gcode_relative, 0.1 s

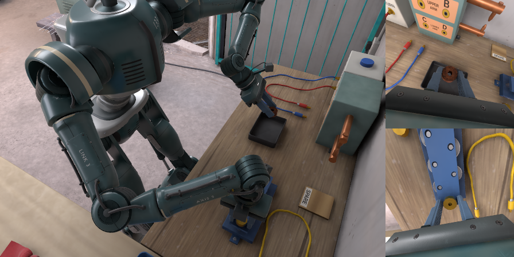R 514 -162 66, 0 0 -100, 100 9 0, 36. L 440 234 110, 69 14 -71, 19 -98 -1, 35. Base. Camera 596 -517 768, -37 59 -72, 86 52 -2

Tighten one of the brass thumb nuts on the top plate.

T1 G91 G1 X-0.4 Y-0.3 Z-0.8 A-0.1 B0.0 C12.5 S36.3
T2 G91 G1 X0.0 Y0.0 Z0.0 A0.0 B0.0 C0.0 S0.0
